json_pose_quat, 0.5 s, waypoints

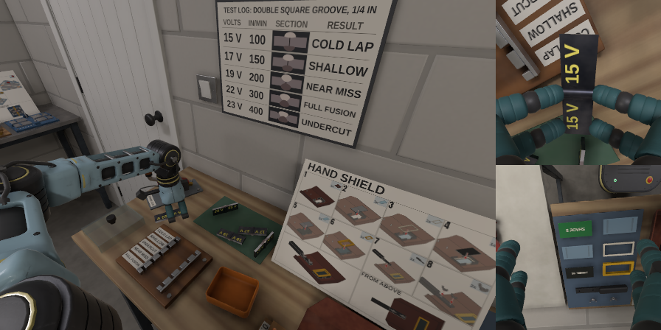R 275 -385 1116, 0 0 -100, 0 100 0, 112, tips 19 -66 131, 19 66 131, -19 66 131, -19 -66 131. L 384 565 878, 0 0 -100, 42 91 -1, 21, tips 19 18 109, 19 -19 109, -19 -20 109, -19 18 108. Base. Head 40 33. Camera 120 58 1410, 64 54 -55, 64 -77 0
{"right": {"position": [0.275, -0.385, 1.116], "rotation": [0.001, 0.000, -1.000, 0.000], "gripper": 0.112, "thumb": [0.019, -0.066, 0.131], "index": [0.019, 0.066, 0.131], "middle": [-0.019, 0.066, 0.131], "ring": [-0.019, -0.066, 0.131]}, "left": {"position": [0.384, 0.565, 0.878], "rotation": [0.001, -0.218, -0.976, 0.002], "gripper": 0.021, "thumb": [0.019, 0.018, 0.109], "index": [0.019, -0.019, 0.109], "middle": [-0.019, -0.020, 0.109], "ring": [-0.019, 0.018, 0.108]}, "base": [0.000, 0.000, 0.000], "head": [0.697, 0.576]}

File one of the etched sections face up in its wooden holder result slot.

{"left": {"position": [0.355, 0.619, 0.878], "rotation": [0.004, 0.088, -0.996, 0.001], "gripper": 0.006, "thumb": [0.019, 0.013, 0.106], "index": [0.019, -0.012, 0.105], "middle": [-0.019, -0.014, 0.105], "ring": [-0.019, 0.012, 0.105]}}
